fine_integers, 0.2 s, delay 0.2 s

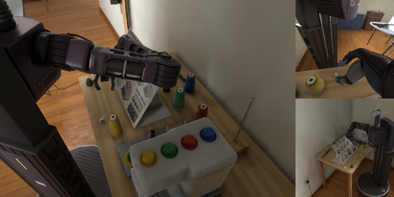R 193 -192 178, -51 -15 -84, -18 98 -7, 47, tips 12 9 104, 20 69 105, 5 69 105, -8 34 56, -18 33 50. Base. Camera -359 -572 769, 66 23 -72, 30 -95 -2
19304,-19217,17838,2059,-25758,1518,4723,1230,933,10431,1978,6892,10499,504,6939,10549,-803,3421,5566,-1750,3315,4973,0,0,0

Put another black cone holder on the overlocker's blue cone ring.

23885,-13016,19367,3241,-25571,2316,4750,1241,883,10426,1969,6930,10485,500,6928,10549,-804,3421,5567,-1732,3317,4985,-4,4,-4
